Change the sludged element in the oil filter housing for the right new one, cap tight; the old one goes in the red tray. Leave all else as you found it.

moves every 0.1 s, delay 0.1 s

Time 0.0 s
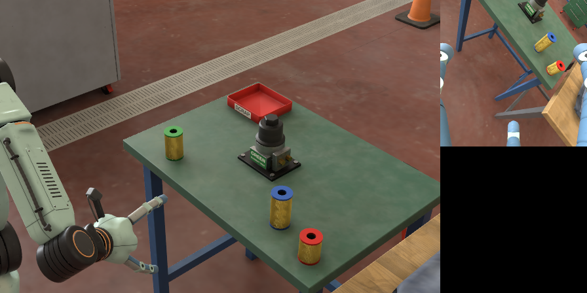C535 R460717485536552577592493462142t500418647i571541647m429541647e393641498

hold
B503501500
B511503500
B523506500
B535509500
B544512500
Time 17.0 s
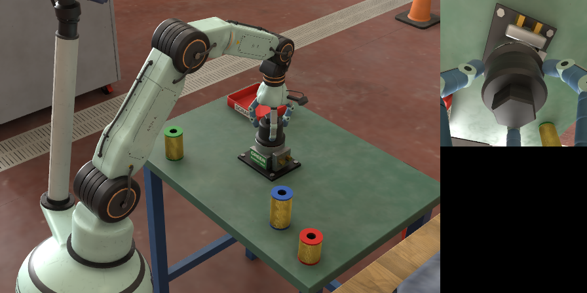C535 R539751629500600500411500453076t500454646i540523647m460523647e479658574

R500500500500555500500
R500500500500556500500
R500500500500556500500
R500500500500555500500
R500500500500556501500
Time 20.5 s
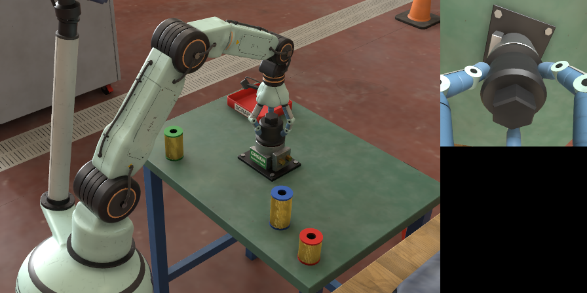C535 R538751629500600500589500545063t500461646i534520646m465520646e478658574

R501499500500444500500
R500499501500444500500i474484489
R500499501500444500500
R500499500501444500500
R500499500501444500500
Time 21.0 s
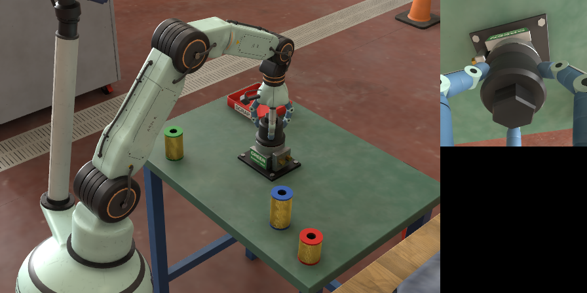C535 R539751629500600500495500600063t500460646i534519646m466520646e479658574

R500499500500445500500
R500499501500444500500
R500499501501444500500
R500499500501445500500t500521494i474485490m525486491
R500499500500445500500
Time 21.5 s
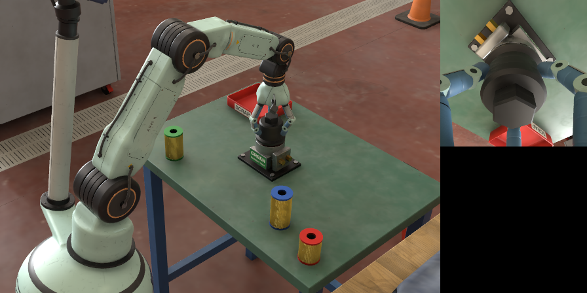C535 R539750629500600500416500554063t500460646i534519646m466520646e478658573

R500499501500444500500t500516496i480488493m519489494
R500499501500444500500t500505499i493496499m507496499
R500500500500447500500t500499500i501500500m499500500
R500500500500467500500t500497500i502501500m497501500
Rt500495500i504502500m496502500
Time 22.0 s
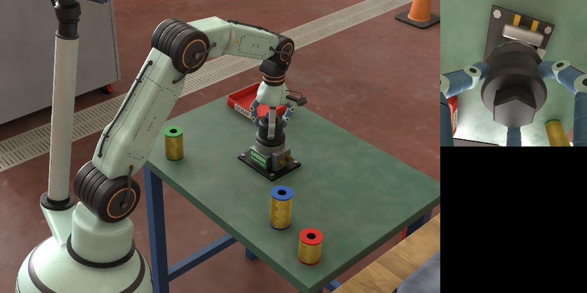C535 R539750629500600500410500457065t500460646i536520647m465521647e478658573

Rt500495500i504502500m496502500
R500500500500500500500
hold
R500500500500504500500
R500500500500523500500
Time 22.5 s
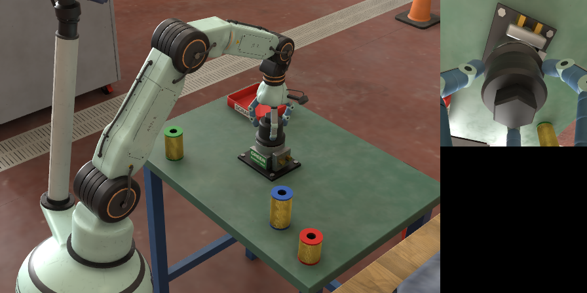C535 R539750629500600500415500448075t500454646i540523647m461523647e478658573

R500500500500544500500
R500500500500554500500
R500500500500556500500
R500500500500556500500
R500500500500556501500
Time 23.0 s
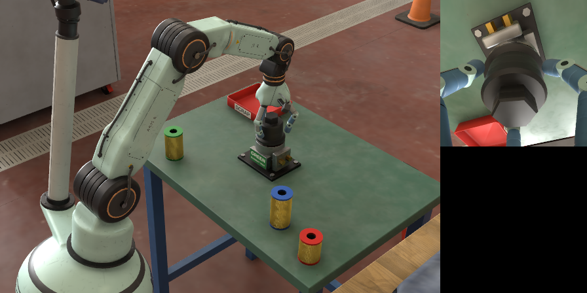C535 R539750629500600500402500521076t500454646i540523647m460523647e478658573

R500500500500555501500
R500500500500556500500
R500500500500555500500
R500500500500555500500
R500500500500555500500
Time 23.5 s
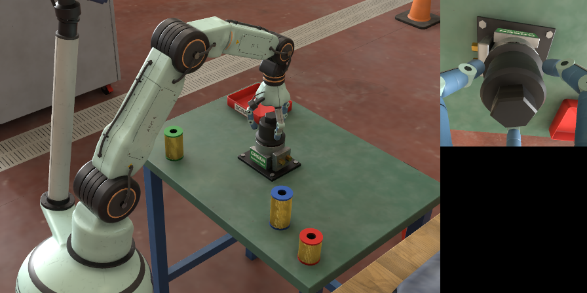C535 R539750629500600500470500595076t500454646i540523647m460523647e478658573

R500500500500556500500
R500500500500556501500
R500500500500555501500
R500500500500556500500
R500500500500556500500
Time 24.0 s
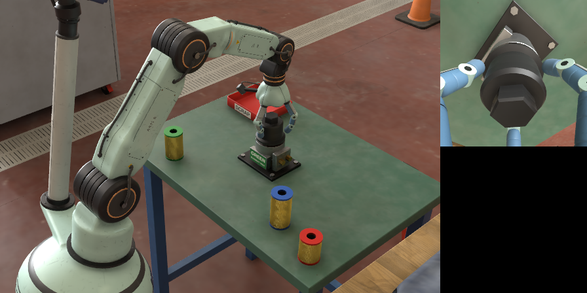C535 R539750629500600500574500567076t500454646i540523647m460523647e478658573

R500500500500555500500
R500500500500556500500
R500500500500556500500
R500500500500556500500
R500500500500555500500
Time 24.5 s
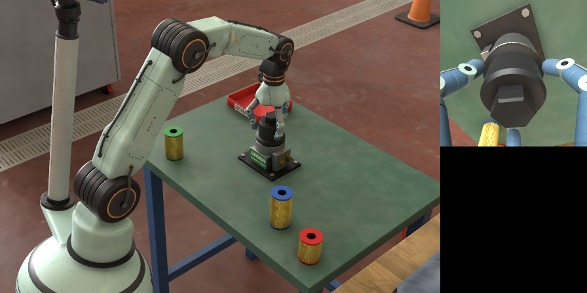C535 R539750629500600500595500469076t500454646i540523647m460523647e478658573

R500500500500556500500t500505500i495498500m504497500
R500500500500555500500
R500500500500552500500t500505500m504498500
R500500500500533500500t500505500i495497500m504498500
R500500500500508500500t500501500m501500500
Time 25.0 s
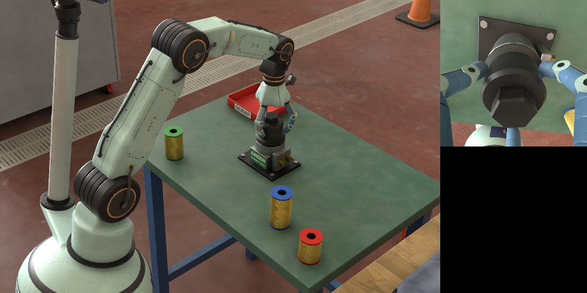C535 R539750629500600500533500406068t500458646i536521647m463521647e478658573

R500499500500479500500t500510498i487493497m513492497
R500499500500456500500t500520494i475485490m525484490
R500499500500446500500t500529490i466480483m535480484
R500498500500444500500t500527491i468481485m533481485
R500498500500444500500t500525492i470482487m531483487
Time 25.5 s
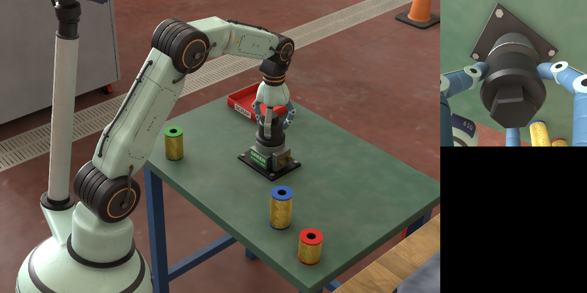C535 R539750629500600500577500436062t500460646i533520646m465519646e478658573

R500497500500444500500t500524492i472482487m530484487
R500497500500444500500t500523493i473482488m529484488
R500497500500444500500t500522493i473483489m528485489
R500496500501445500500i474483489
R500496500501445500500
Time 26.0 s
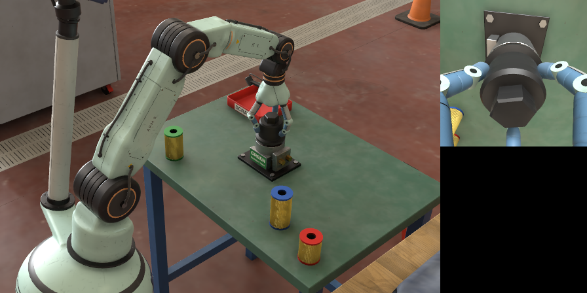C535 R539750629500600500594500535063t500460646i533520646m465520646e478658573

R500496500500444500500
R500496500500444500500
R500496500500444500500
R500496500501445500500
R500496500501444500500i473484489m526485490
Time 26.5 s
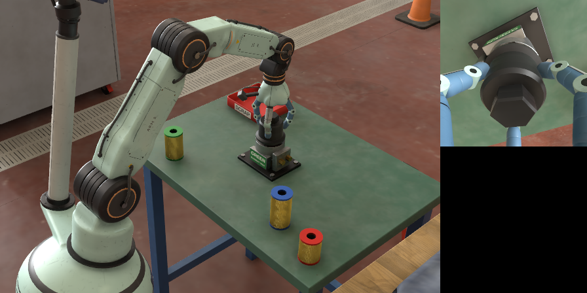C535 R539750629500600500516500599063t500460646i534519646m466520646e478658573

R500496500500444500500
R500496500500445499500
R500496500501444500500
R500496500500444500500
R500496501500444500500t500521494i474484489
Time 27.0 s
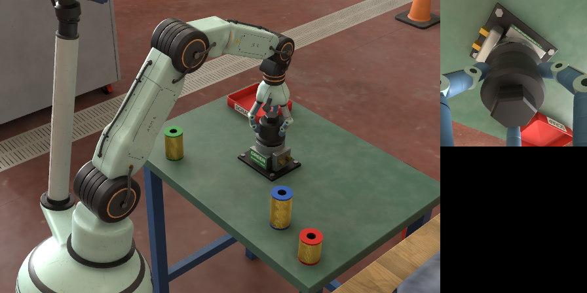C535 R539750629500600500423500564063t500460646i534520647m466520646e478658573

R500496501500444500500m525484490
R500496500501444500500
R500496500501445500500
R500496500500448500500
R500500500500467500500
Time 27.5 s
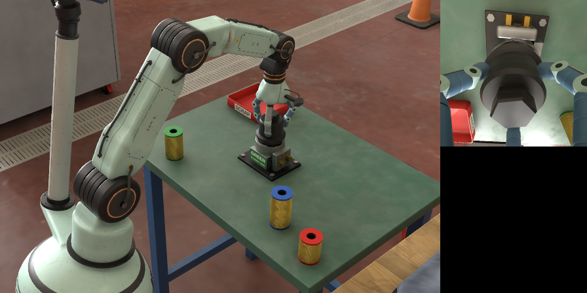C535 R539748629500600500406500466063t500460646i534519646m466520646e478658573

R500501500500488500500
hold
hold
hold
hold
R500493500t500526491i469481485m531481486
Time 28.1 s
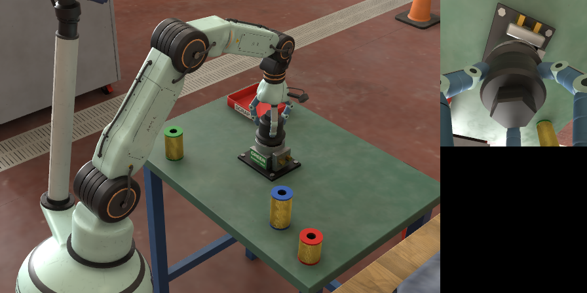C535 R539749629500600500415500448063t500460646i534519646m466520646e478658573

R500485500t500527490i468480484m532480485
R500475500i467480484
R499467501
R496464504
R492468509500502500500
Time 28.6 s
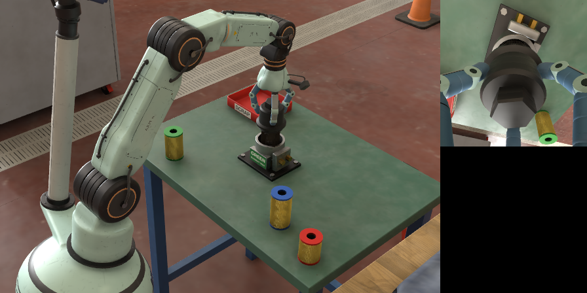C535 R538737630500600500414500448062t500460646i533520646m466519646e476656572

R482485520500504500500
R473502532500506500500
R468513538500507501500
R468519538500508501500
R470524534500507500500
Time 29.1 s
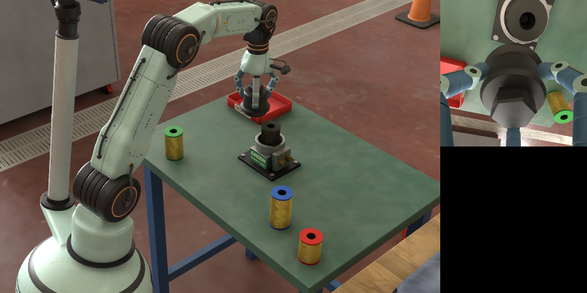C535 R526734644500600500410500457062t500460646i533520646m466519646e473656576

R474528530500506500500
R480531522501504500500
R488534514501503500500
R494536506
R498537503
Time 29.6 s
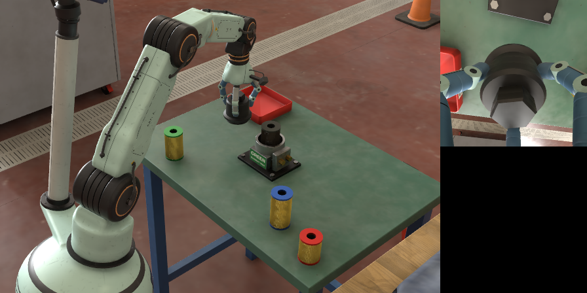C535 R515751657500600500406500465062t500460646i533520646m466519646e472661585

R500537501
R500535500
R500526499
R500517499t500521494i475484490m525485490
R500510500t500507499i491494498m509494498
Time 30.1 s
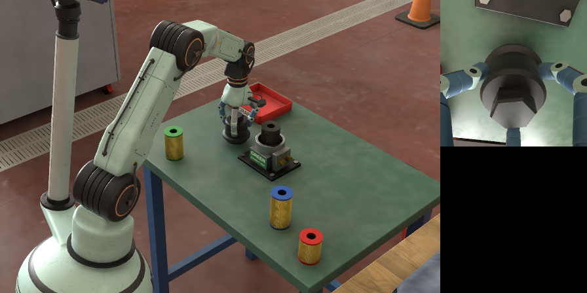C535 R515768657500600500406500465062t500460646i533520646m466519646e475666590

R500505500t500499500i501500500m499500500
Rt500497500i502501500m497501500
Rt500496500i503502500m497502500
Rm498501500
Rt500499500
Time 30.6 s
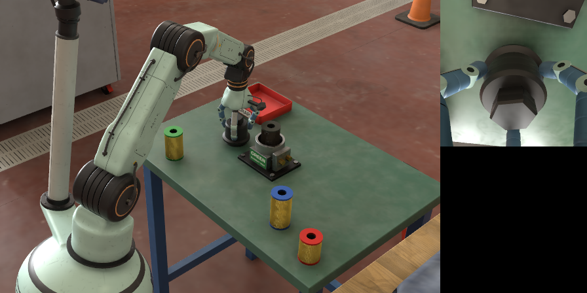C535 R515770657500600500406500465070t500457646i536521646m463521646e476667591

R500499500t500498500i503502500m498501500
R500494500m498502500
R500486500
R501474498500501500500
R504465495501503499500i501500500
R509464488504508498500
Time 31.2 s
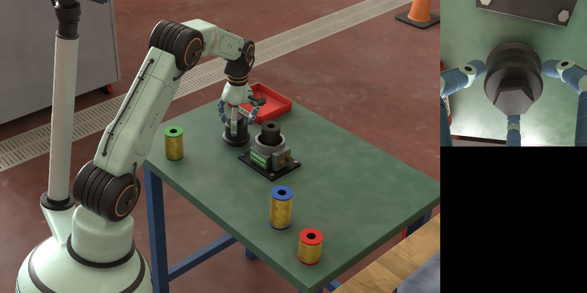C535 R515764657500600500406500465075t500454646i539523646m461523646e475665589

R514468482506513497500
R517476478507515497500
R518482477507515496500
R518484476508516496500
R518484476508516496500
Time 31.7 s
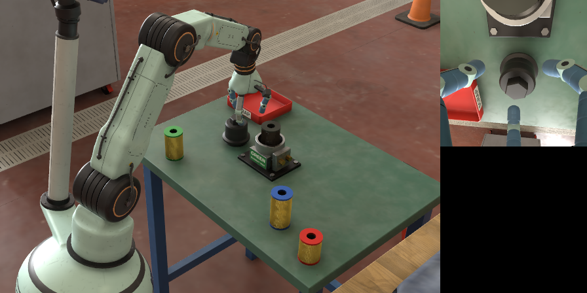C535 R523749648507599511401509488076t500454646i540523646m460523646e471655575

R518485476507516496500
R518485477507516495500
R518485477507516495500
R518487477507515496500
R515500481506513496500
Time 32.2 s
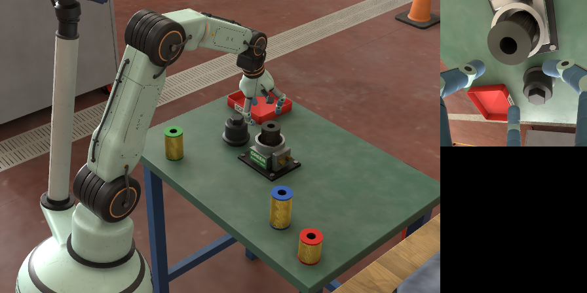C535 R533740635520596521403516520076t500454646i540523646m460523646e465648562

R511514486505510497500
R506525493
R502529498
R500526500t500505500i494497500m506496500
R500518500t500502500i498499500m502499500
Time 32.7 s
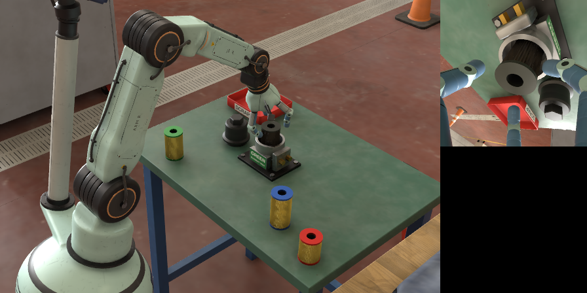C535 R538748629527593525408518535076t500454646i540523646m460523646e466648561

R500509500500501500500t500506500i492496499m507495499
Rt500499500i501500500m499500500
hold
Rt500504501i497498501m503498501
Rt500504500i496498500m504498500
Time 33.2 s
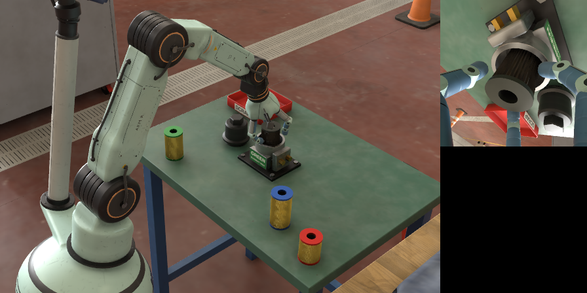C535 R538753629527593524408518535068t500457646i536521646m464521646e467649562

Rt500505500m504498500
Rt500505500i496498500m504498500
Ri496498500m504498500
Rt500505500i496498500m504498500
Rt500501500i499499500m501500500
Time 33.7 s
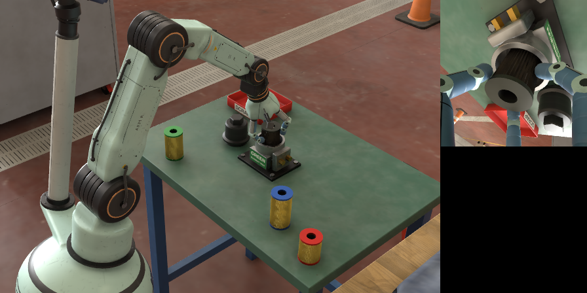C535 R538753629527593524408518535055t500464647i531518647m469518647e467649562

Rt500511497i487492496m513493496
Rt500521493i474485489m525485489
Rt500528488i466480482m533480482
Ri467481482
Rt500526489
hold
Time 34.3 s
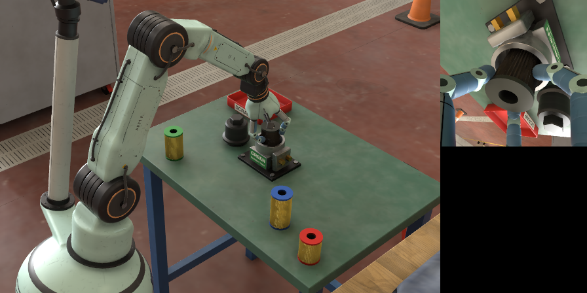C535 R538753629527593524408518535051t500467646i529517646m471517646e467649562

hold
R500493500
R500485500
R500474500
R500466501
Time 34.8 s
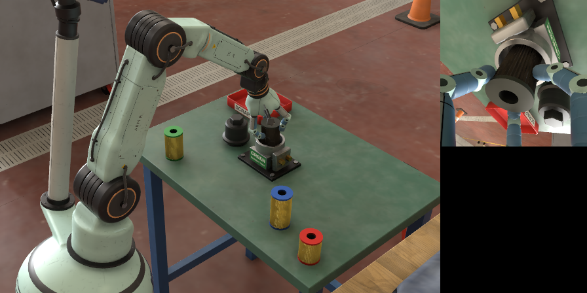C535 R538749629527593524408518535051t500467646i529517646m471517646e466648561

R500462506500499499500
R499467515500498500500
R498482530500496500500
R497499545500494500500
R496509552500494500500
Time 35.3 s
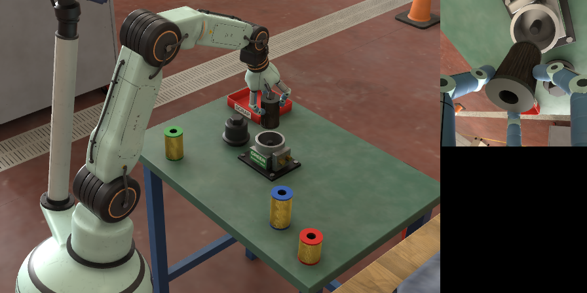C535 R537734638527593525407518531051t500467646i529517646m471517646e464647561

R496512554501494500500
R496514553501493500500
R496514553501493500500
R496514553501494500500
R496514553501493499500
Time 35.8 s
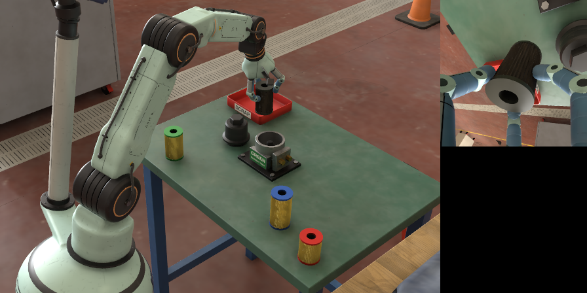C535 R536740664523593527404518521051t500467646i529517646m471517646e472657579

R496514553501493499500
R496514552501494500500
R497514550501494500500
R497512545501494500500i467482482
R498508533501496500500
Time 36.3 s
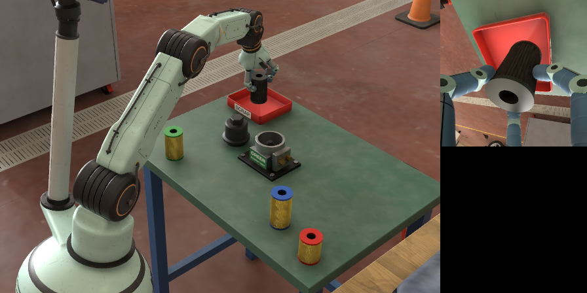C535 R533748695519593530402518508051t500467646i529517646m471517646e478676599

R499505521501498499500
R499502510
R500500502501499500500
hold
hold
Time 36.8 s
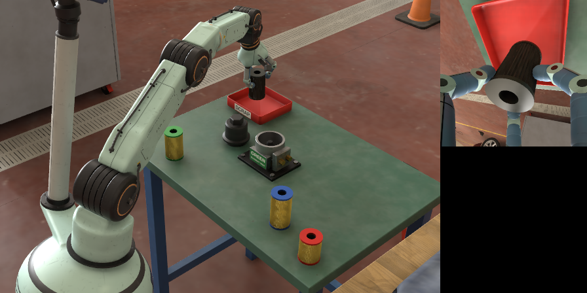C535 R533750703519593532402518505051t500467646i529517646m471517646e479687607

R500505501
R500512501499500501500
R501520501498500501500
R502524502498500501500
R501521501498500501500
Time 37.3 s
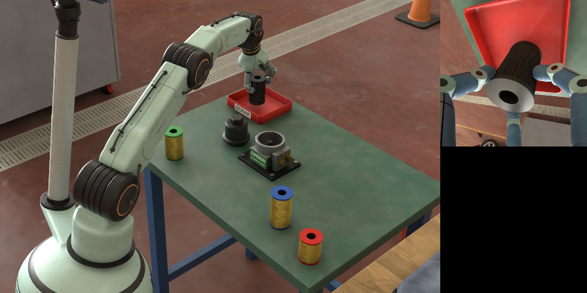C535 R533757703517594530402517504051t500467646i529517646m471517646e479689609

R500514500499500501500t500519493i474486488m525484488
R500508500t500507498i491495497m509494497
R500504500t500499500i501500500m499500500
Rt500497500i503501500m498502500
Rt500495500i504502500m496502500
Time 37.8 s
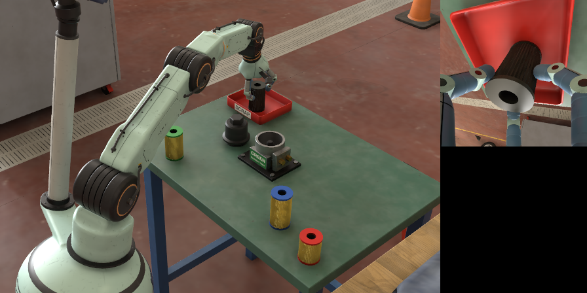C535 R533762703516594529401516504054t500466646i530518646m469518646e480693610

Rt500495500i505502500m496502500
Rt500496500
R500499500t500494500i505503500m495503500
R500494500t500492500i506504500m494504500
R499486500i505503500
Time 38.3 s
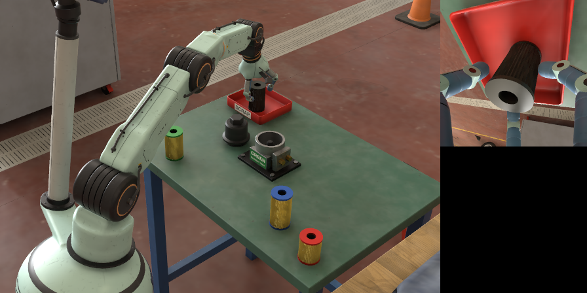C535 R533762703516594529401516504068t500458646i536521646m464521646e480693610

R495476496501500499500
R490470489502500499500
R482477480505499498500
R474489472507498496500
R467494465507498495500
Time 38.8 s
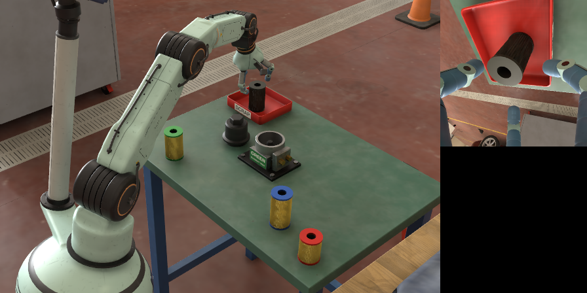C535 R529751699518593533402518504077t500453646i540523646m460524646e477679603

R464496461508498495500
R462497460508497496500
R462497460506497497500
R462497461504497498500
R462497461502497499500
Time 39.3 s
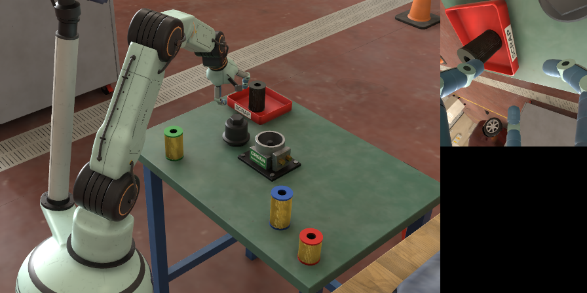C535 R510748680525584547404526503077t500453646i540523646m460524646e465654579

R463497461499496500500
R463496462497496501500
R463496462495496502500
R464496462493496503500
R464496463491495504500
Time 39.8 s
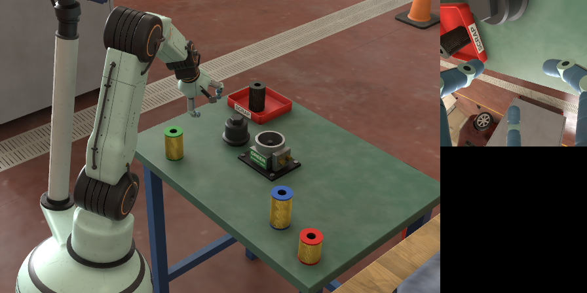C535 R489745659522584549404527496077t500453646i540523646m460524646e455644559

R463496462490495504500
R465500465490495504500
R470506470491496504500
R479511479493497503500
R490513490
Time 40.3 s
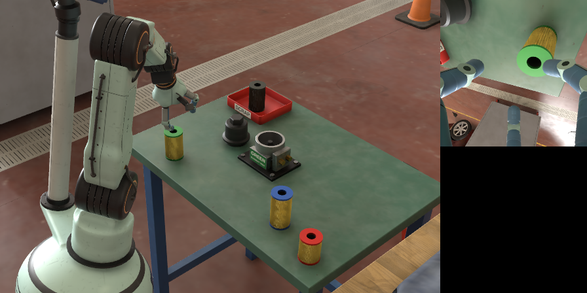C535 R469746639513592537403520485077t500453646i540523646m460524646e450641544

R496511498
R499506500
hold
hold
hold
R501506500
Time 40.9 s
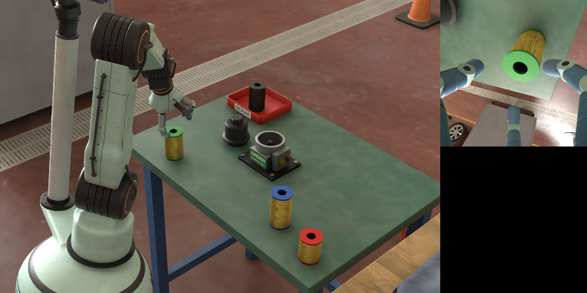C535 R467749637512593535403518484077t500453646i540523646m460524646e450641544

R501513499
R501521499
R500527500t500504500i497498500m502498500
R500525500t500506500i493496499m507496499
R500517500t500503500i498499500m502498500
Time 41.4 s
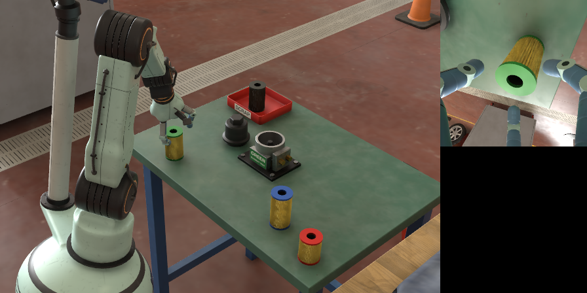C535 R468758637512593535403518483077t500453646i540523646m460523646e452642550

R500508499t500507500i491495499m510494499
Rt500499501i502501501m498501501
R500500500
Rt500505501i497498501m503498501
Rt500505500i496497500m504498500
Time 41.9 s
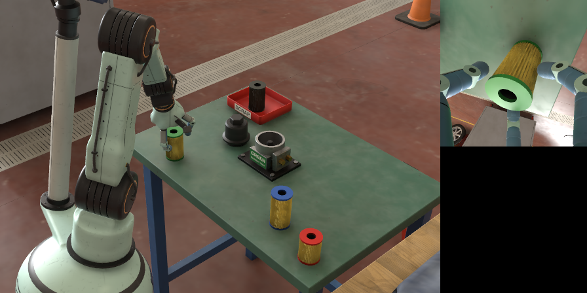C535 R468762637512593535403518483067t500458647i536521647m464521646e452643554

Rt500506500
Rt500506500i495497500m505497500
Rt500506500i495498500
Rt500501499i495498500m500499500
Rt500507498i493496498m508496498
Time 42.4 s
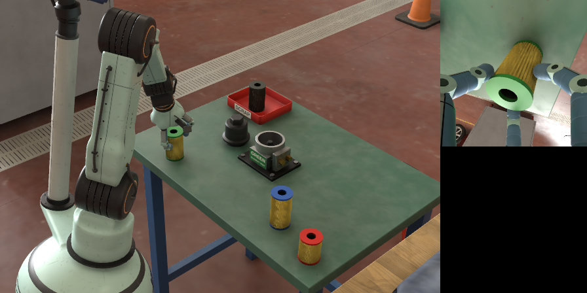C535 R468762637512593535403518483055t500465648i530518647m469518647e452643554

Rt500518494i480488492m521488492
Rt500527489i470482484m533481483
Rt500528487i467481481m534480481
Rt500527488
hold
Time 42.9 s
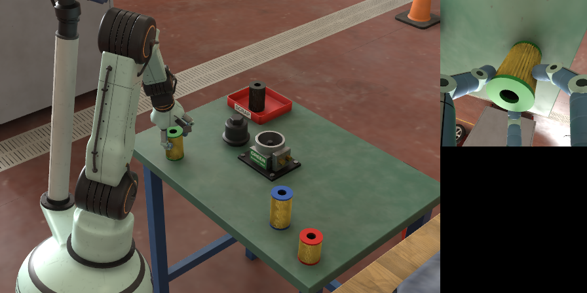C535 R468762637512593535403518483050t500468646i529516646m471518646e452643554

Rm532479482
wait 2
R500493500
R502485500
R507475499500502500500
R516467498500504500500
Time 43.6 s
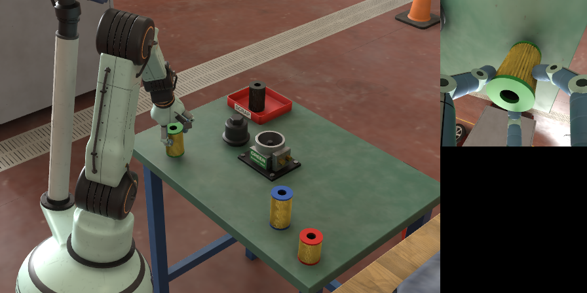C535 R468758637512593535403518484050t500468646i529517646m471519646e452642551

R531470497500507500500
R544477496500509500500
R550483496500511500500
R552485495500511500500
R553485495499512500500
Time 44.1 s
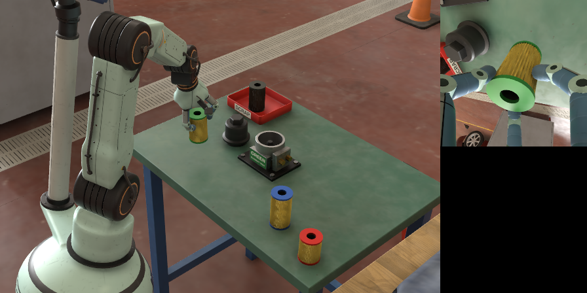C535 R489745635516593533402518499050t500468646i529517646m471519646e450641545

R553486495499512499500t500526489i467482482m532478482
R554486495500512499500
R553486495500512499500
R553486495500512499500
R552487495500512499500
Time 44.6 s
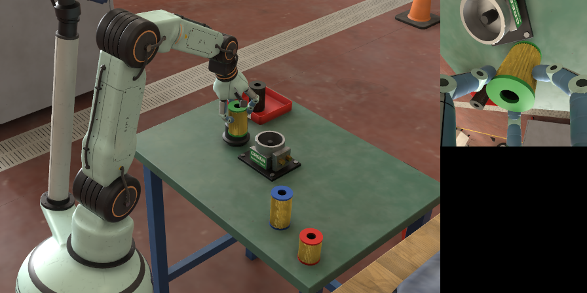C535 R517737631522593528404517520050t500468646i529517646m470518646e453642550

R548493495499511499500
R542500496499509499500
R526508498500506499500
R511512499
R502508500
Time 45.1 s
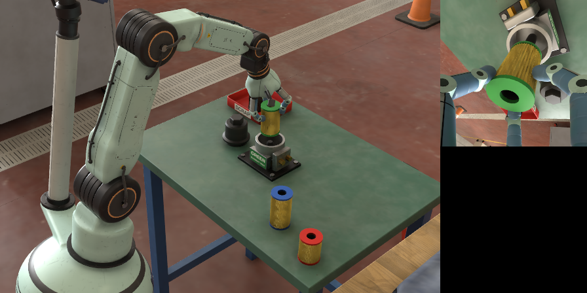C535 R537735629526593524408517534050t500468646i529517646m470518646e462646557

hold
hold
R500500500
hold
R501503499499500501500
R501507499498500503500
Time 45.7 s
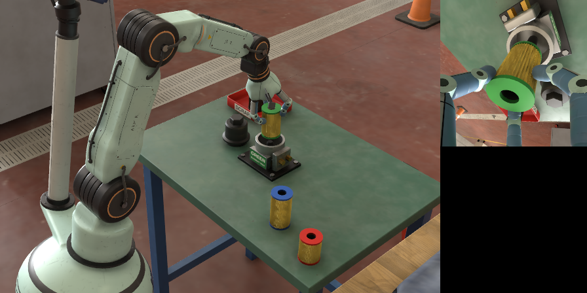C535 R538738629527593524408518534050t500468646i529517646m470518646e462646558

R501510499498500503500
R501512499
R500512500
R500513500i466482481m532477481
R500516500
